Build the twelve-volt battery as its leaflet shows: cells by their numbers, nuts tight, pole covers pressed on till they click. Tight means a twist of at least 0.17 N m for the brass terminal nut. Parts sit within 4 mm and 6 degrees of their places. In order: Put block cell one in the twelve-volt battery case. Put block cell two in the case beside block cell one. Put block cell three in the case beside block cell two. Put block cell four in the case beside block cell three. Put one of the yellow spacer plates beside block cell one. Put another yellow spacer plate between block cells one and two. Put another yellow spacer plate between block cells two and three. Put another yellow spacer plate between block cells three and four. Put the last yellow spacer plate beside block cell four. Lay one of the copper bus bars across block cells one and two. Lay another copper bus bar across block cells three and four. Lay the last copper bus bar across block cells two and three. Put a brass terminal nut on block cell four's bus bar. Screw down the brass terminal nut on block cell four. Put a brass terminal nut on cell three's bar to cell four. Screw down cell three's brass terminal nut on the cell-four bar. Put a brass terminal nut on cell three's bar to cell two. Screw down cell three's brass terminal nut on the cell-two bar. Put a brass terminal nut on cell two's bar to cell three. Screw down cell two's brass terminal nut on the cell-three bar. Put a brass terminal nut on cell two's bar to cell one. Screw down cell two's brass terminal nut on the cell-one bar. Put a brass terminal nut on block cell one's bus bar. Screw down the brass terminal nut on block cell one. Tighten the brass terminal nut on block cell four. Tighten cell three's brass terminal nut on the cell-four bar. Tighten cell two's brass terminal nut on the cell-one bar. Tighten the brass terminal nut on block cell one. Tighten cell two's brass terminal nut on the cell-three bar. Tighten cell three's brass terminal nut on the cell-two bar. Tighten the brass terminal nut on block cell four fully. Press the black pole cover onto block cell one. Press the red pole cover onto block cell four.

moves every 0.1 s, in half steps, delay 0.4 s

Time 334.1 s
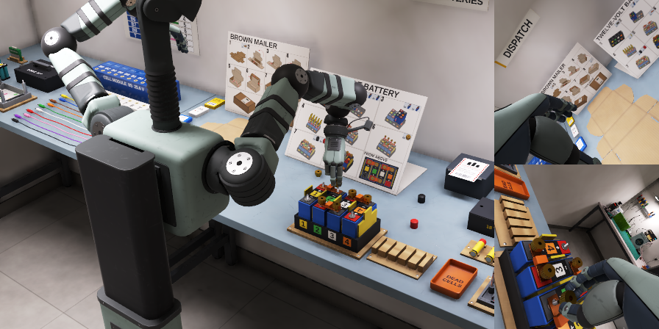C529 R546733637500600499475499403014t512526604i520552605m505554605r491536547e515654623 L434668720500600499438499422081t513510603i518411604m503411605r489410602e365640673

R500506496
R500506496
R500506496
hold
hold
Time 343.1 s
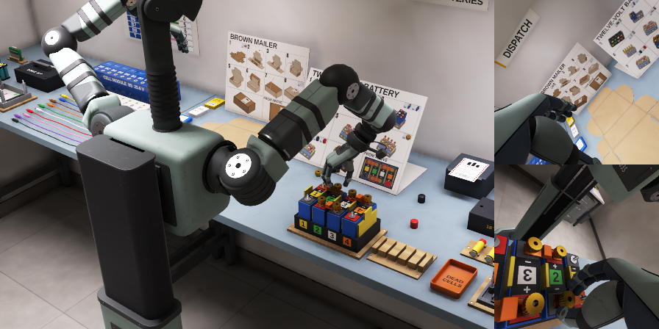C529 R546736637499600500402499481025t512520604i520558605m506558605r491534555e540647600 L434668720500600499438499422081t513510603i518411604m503411605r489410602e365640673

R498496498498458500500
hold
hold
hold
R500500496
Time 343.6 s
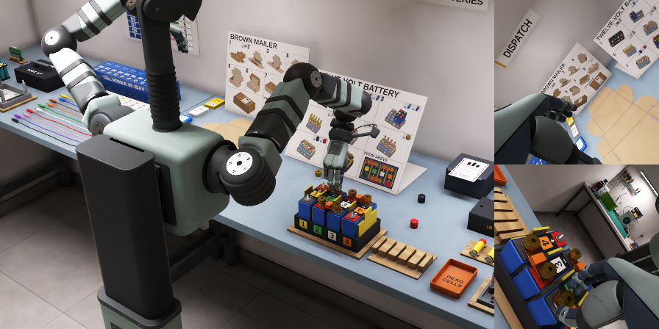C529 R546736637500600499464499407025t512520604i520558605m506558605r491534555e519653620 L434668720500600499438499422081t513510603i518411604m503411605r489410602e365640673

Rt500502500m500499500
R500500496502504500500t500505500i500496500m500495500
R500502496502512500500
R502502496500528500500t500505500m500495500
R502502496500546500500t500499500i500496500m500497500
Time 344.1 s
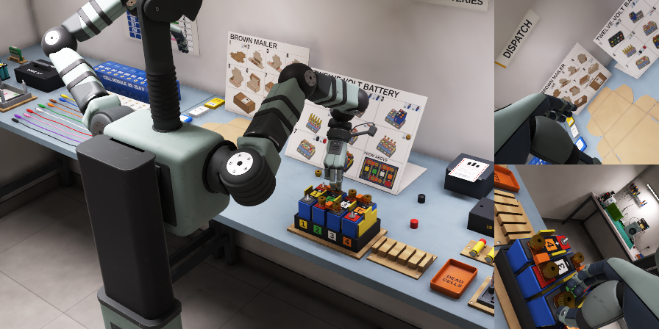C529 R546736637500600498465498406025t512520604i520558605m506558605r491534555e519653620 L434668720500600499438499422081t513510603i518411604m503411605r489410602e365640673

R501502494500576500500t501506498i500499500m500498499
R499500494502604500500t502518494i499494498m499492496r500500498
R500498496502614502500t503522492i499493497m499490495
R499498494500616502500t504523491i498491496m499490495r500500497
R497496494500618500500t504525490i498490497m500488495
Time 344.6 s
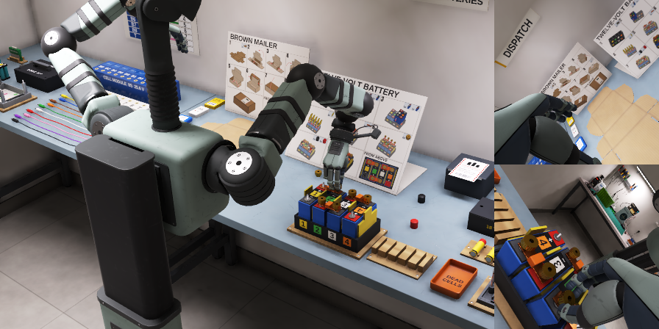C529 R546737637500600499441499419017t512523605i520553605m506554606r491534555e530652613 L434668720500600499438499422081t513510603i518411604m503411605r489410602e365640673

R495496494500616500500t505527488i498488496m500486494r500500498
R495496494502616500500r500500498
R497496494502618500500t505526489i498489496m499487494r500500498
R498498496500616500500t505523491i498491497m499488495r500500498
R496498496500616500500t505520492i498492497m500490495r500501498e485458451
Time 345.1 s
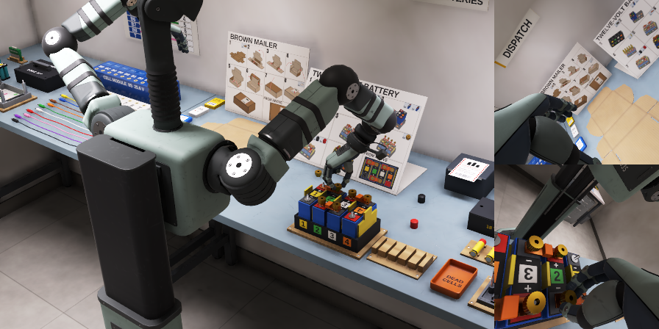C529 R546737637499600499401499512013t511527604i520552604m505553605r491534552e542643593 L434668720500600499438499422081t513510603i518411604m503411605r489410602e365640673

R498498496500618500500t505518493i499493497r500501498
R498498498500616500500t504516494i499494498m501491496r500501498
R498498498500610498500t504515495m500491496
R498498498500604498500t503517494i499492498m500490496r500501499e451472535
R498498498500598500500i498491497e465486533
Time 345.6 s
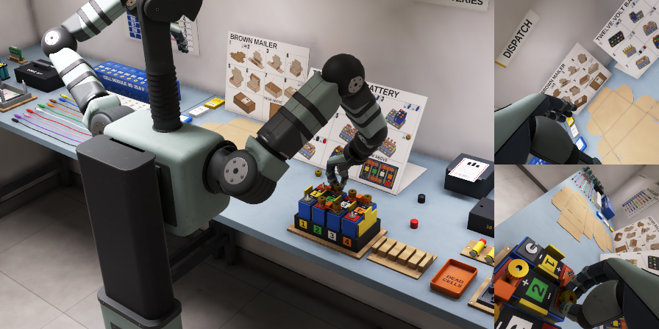C529 R545737637498600500454499589013t511527604i520552605m504553605r491534549e541633581 L434668720500600499438499422081t513510603i518411604m503411605r489410602e365640673

R500498498500590500500e466496545
R500496498500584498500e442498574
R500498498500588498500e437506582
R500498498500592498500t503516495i499492498m499491496r500501499e441516578
R500496498500598500500t502513496i499494498m499492497
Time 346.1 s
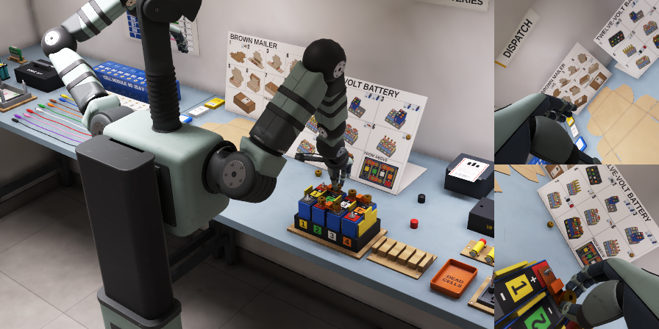C529 R545737637498600500558501582014t512527604i520553605m506554605r491536547e529625587 L434668720500600499438499422081t513510603i518411604m503411605r489410602e365640673

R502496498500608500500t502515495i499492498m499491496e458530564
R504498498500614500500t502517494i499491497
R502498496500618498500t502515495i499493497m500492496e496550549
R502496496500618498500t502516494i499492497m500491496
R502496496500618500500t502517494
